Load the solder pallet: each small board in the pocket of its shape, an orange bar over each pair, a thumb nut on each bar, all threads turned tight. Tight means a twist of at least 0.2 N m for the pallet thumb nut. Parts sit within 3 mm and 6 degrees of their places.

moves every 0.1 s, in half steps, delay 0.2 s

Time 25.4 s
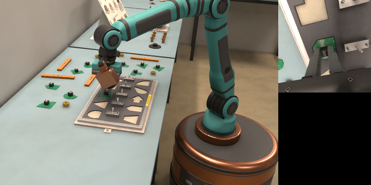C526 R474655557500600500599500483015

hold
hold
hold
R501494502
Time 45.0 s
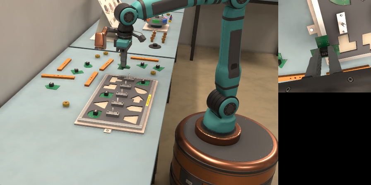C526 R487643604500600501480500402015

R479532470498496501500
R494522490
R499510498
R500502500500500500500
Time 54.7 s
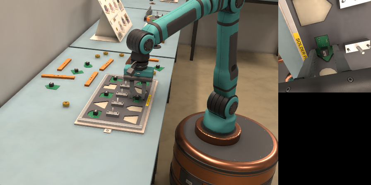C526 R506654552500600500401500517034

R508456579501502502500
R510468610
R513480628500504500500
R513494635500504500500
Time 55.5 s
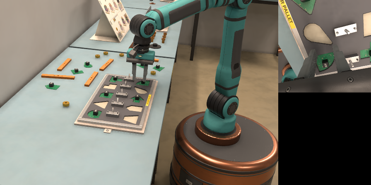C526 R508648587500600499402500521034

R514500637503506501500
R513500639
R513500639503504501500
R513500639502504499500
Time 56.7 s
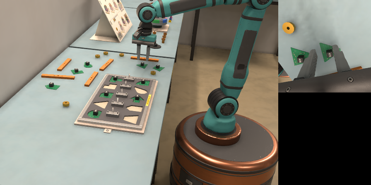C526 R513651650500600499404500527034

hold
hold
hold
hold
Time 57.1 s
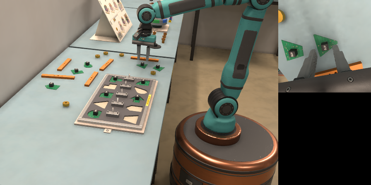C526 R513653652500600500404500528034

R500508500
R499516498501502502500
R499524498
R500524500
R502520499500500500500
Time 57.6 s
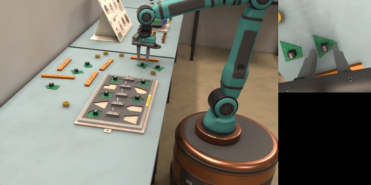C526 R513656652500600500404500528034

R502516499
R502510499
hold
hold
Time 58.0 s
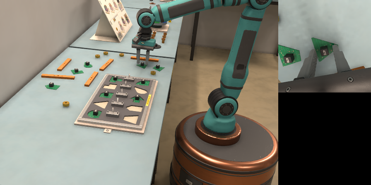C526 R513659652500600500404500528034

hold
R503498501500500500466
hold
hold
R500498500
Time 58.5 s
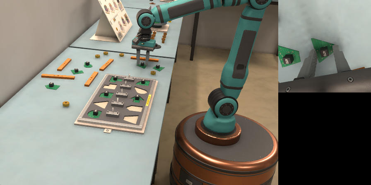C526 R513659652500600500404500528018

R500488500
R501472497
R498444490
R491416473
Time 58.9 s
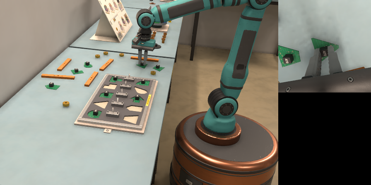C526 R513658652500600500404500528015

R480410445500498500500
R469426413
R459454387500496500500
R453478372
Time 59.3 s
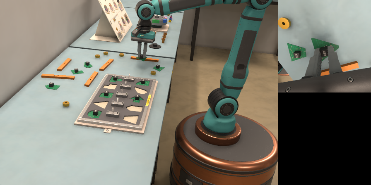C526 R509644642500600501404500528015

R451492367498496501500
R452498364498496501500
R452500364498496501500
R452498364498496501500
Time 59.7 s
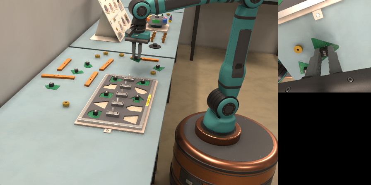C526 R502642623500600501403500526015

R450500365498496501500
R450500365498496501500
R450500365498496501500
R450500365498496501500
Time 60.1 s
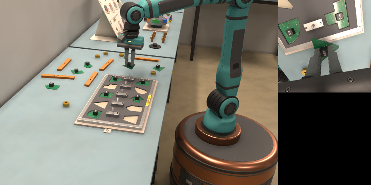C526 R493642598500600501403500523015

R450500365498496501500
R451500367498496501500
R451498367497496499500
R451498367497496499500
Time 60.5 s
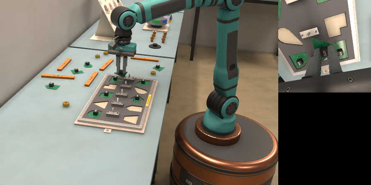C526 R486642578500600501402499521015

R451498367498496501500
R451500367498496501500
R453504372498496501500
R457514382
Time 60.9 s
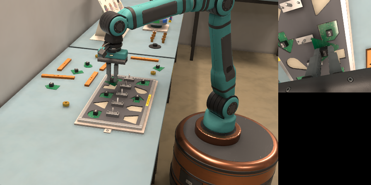C526 R478642556500600500402500519015

R465524406498498501500
R479530437
R490526470
R498516490
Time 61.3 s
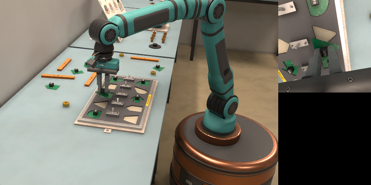C526 R471646538500600500402500518015

hold
hold
hold
hold
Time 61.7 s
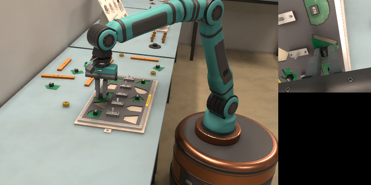C526 R471649537500600500402500518015

R503506501500498500500
R503516501
R503524501
R503524501
R503522501
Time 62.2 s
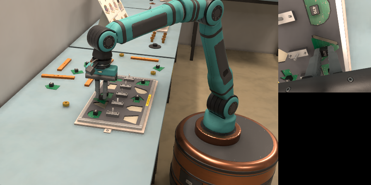C526 R471652537500600500401500517015

R503516501
R501512502
R501508502
hold
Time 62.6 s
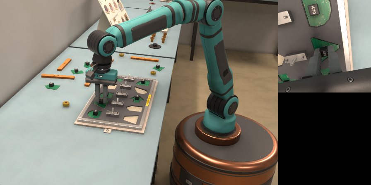C526 R471655537500600500401500517015

R503502501500500500519
hold
hold
hold
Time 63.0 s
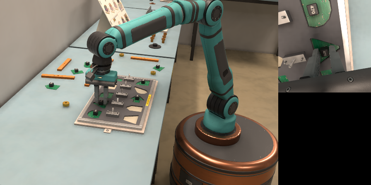C526 R471656537500600500401500517034

R501494504
R500478504
R493460509
R469446525500502500500
R441442547
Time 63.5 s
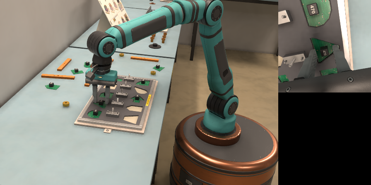C526 R471653537500600500401500517034

R413460567
R397480580500502500500
R388496586500504500500
R385502589
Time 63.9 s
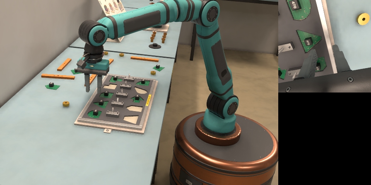C526 R458647546500600500402500518034

R384504588501504502500
R385504589501504502500
R387506589501504502500
R387508589501504502500
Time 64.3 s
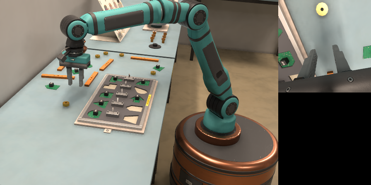C526 R436648562500600500402500520034

R391510583501504502500
R402514574
R428518557500502500500
R454520540
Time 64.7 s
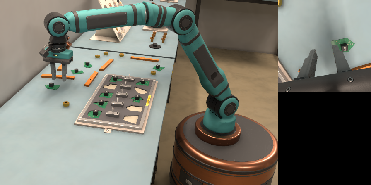C526 R420650573500600500402500522034

R478514520
R491508510
hold
hold
